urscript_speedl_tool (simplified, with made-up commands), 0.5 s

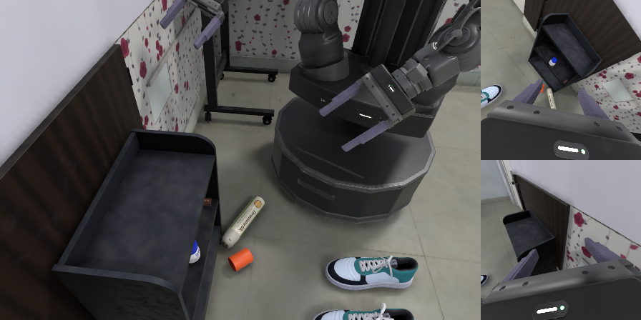R -162 366 855, -59 50 -63, -79 -23 56, 110. L 211 440 537, -75 66 -9, -42 -37 83, 84. Camera 1027, 0 71 71, 100 0 0

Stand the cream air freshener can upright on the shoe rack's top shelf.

right: speedl(in_tool([0.000, 0.000, 0.000, 0.00, 0.00, 0.00]), a=5)
right: rq_move(0)
left: speedl(in_tool([0.039, -0.009, 0.071, -0.25, 0.29, -0.56]), a=5)
left: rq_move(60)
